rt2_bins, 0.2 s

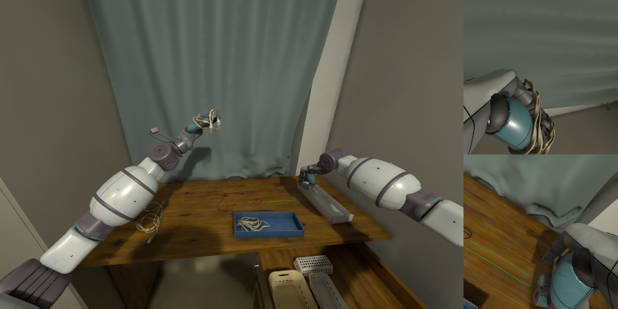R 895 -408 272, 0 0 -100, 100 8 0, 8, tips 25 54 131, 22 110 157, 9 56 79. L 818 70 672, -3 -84 54, -100 4 0, 0, tips 22 -45 154, 30 -66 156, 6 -60 154. Base. Head 0 23. Camera 178 0 771, 92 0 -39, 0 -100 0

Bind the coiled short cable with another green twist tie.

0 134 123 104 128 128 128 236 128 128 128 128 128 128 128 128 128 128 128 128 128 128 128 255 128 128 128 128 128 128 128 128 128 128 128 128 128 128
